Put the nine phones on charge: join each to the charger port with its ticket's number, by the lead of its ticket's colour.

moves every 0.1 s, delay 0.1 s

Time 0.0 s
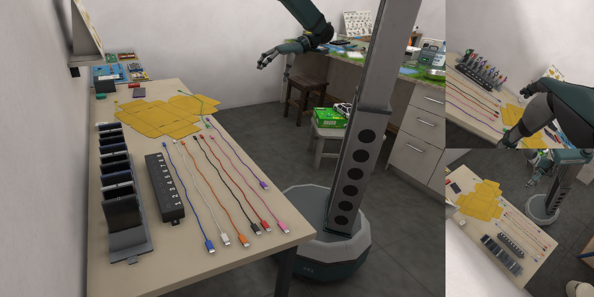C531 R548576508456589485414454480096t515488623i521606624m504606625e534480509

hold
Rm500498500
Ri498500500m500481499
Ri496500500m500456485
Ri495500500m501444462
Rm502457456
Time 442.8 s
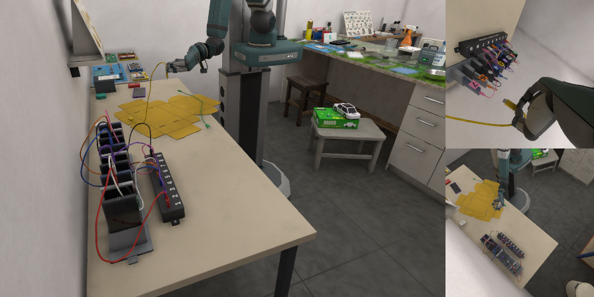C531 R453567485405517475526499403000t517540607i519553609m507545563e514471550

R547505467501488499500
R547506465501488499500
R547506464501488499500
R547505463501488499500
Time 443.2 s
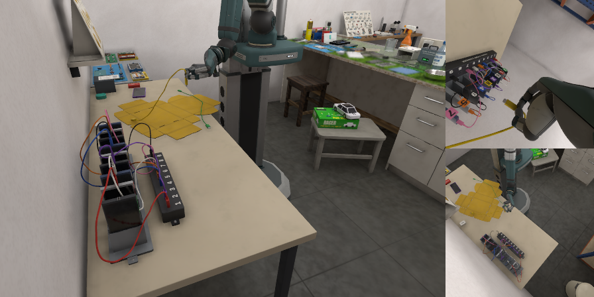C531 R470569473410519461540500408000t517540607i519553609m507545563e520472545

R546505461500488499500
R544505459500489499500
R541505456500489499500
R539504454500490500500
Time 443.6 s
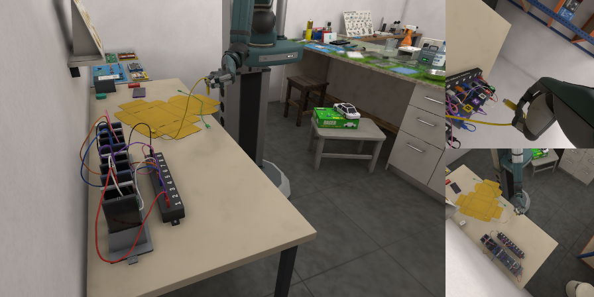C531 R492572454419520445556501417000t517540607i519553609m507545563e528476537

R538504453500491500500
R537504453500491500500
R537503452500492500500
R537503452500492500500
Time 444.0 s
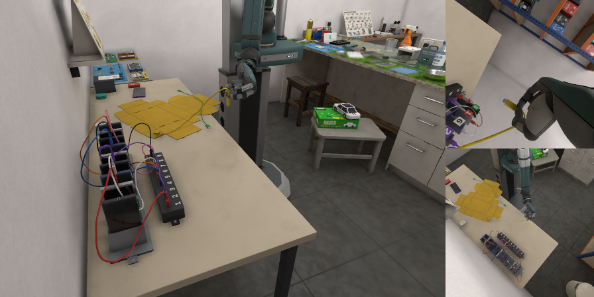C531 R507574434427520435567501426000t517540607i519553609m507545563e534482529

R537504453500492500500
R537504453500493499500
R537504452500493499500
R532504455500494500500
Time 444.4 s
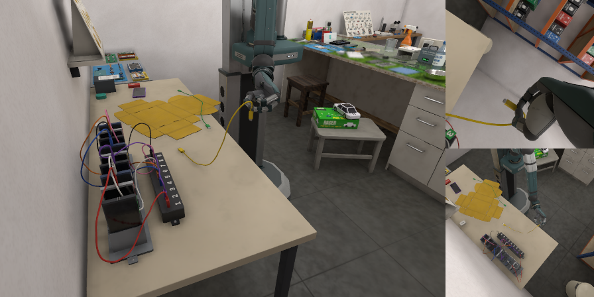C531 R521575416433520428573500432000t517540607i519553609m507545563e539488523

R507503470500499500500
R478502487500503500500
R457502501500507500500
R447502509500508500500
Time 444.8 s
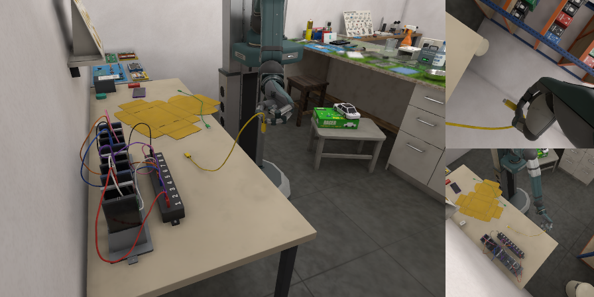C531 R524577403435520427575501434000t517540607i519553609m507545563e540496518

R443502512500509500500
R442501513500509500500
R442501513500509500500
R441501513500509500500
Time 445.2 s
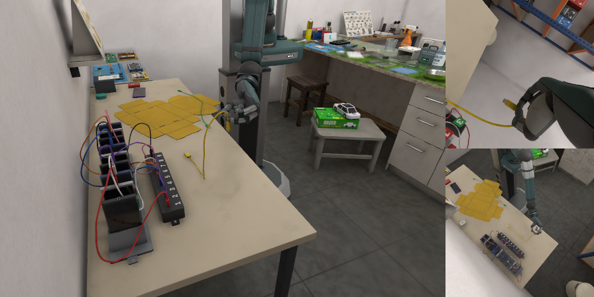C531 R497577408425520437565501424000t517540607i519553609m507545563e528496519

R441502513500509500500
R441502513500509500500
R442501513500509500500
R442501512500509500500
